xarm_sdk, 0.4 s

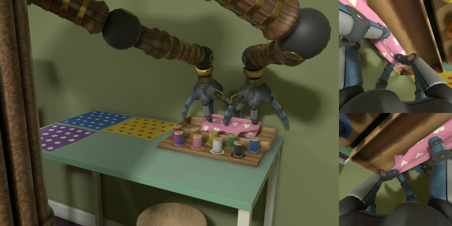R 831 -360 864, 38 0 -93, 91 19 37, 0, tips 0 0 176, 116 0 177, 0 19 177, -116 0 177. L 839 -170 855, 37 0 -93, -91 -18 -37, 0, tips 0 9 179, 129 0 171, 0 -10 180, -116 0 177. Base. Camera -404 -599 1232, 86 43 -27, 45 -89 0
right.set_servo_cartesian([830.9, -360.2, 863.8, 158.2, 4.0, 100.0])
right.set_gripper_position(0)
right.move_thumb(0.0, 0.0, 176.2)
right.move_index(115.8, 0.1, 177.1)
right.move_middle(-0.3, 18.9, 177.1)
right.move_ring(-115.8, 0.0, 177.1)
left.set_servo_cartesian([838.8, -170.4, 854.8, -158.4, -4.1, -80.5])
left.set_gripper_position(0)
left.move_thumb(0.0, 9.1, 178.8)
left.move_index(129.2, 0.0, 171.0)
left.move_middle(-0.4, -10.2, 179.7)
left.move_ring(-115.9, 0.0, 177.3)
base.move(0.0, 0.0, 0.0)

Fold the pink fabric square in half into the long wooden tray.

right.set_servo_cartesian([802.0, -359.9, 848.2, 165.3, 3.0, 100.3])
right.set_gripper_position(1)
right.move_thumb(0.0, 10.1, 169.4)
right.move_index(115.7, 0.1, 177.2)
right.move_middle(0.0, 0.5, 167.0)
right.move_ring(-115.7, 0.0, 177.2)
left.set_servo_cartesian([816.0, -171.1, 845.2, -165.3, -3.0, -80.1])
left.move_thumb(0.0, -7.1, 168.9)
left.move_index(130.0, 0.0, 170.3)
left.move_middle(-0.4, 14.1, 164.0)
left.move_ring(-115.8, 0.0, 177.3)
base.move(0.1, 0.0, 0.0)
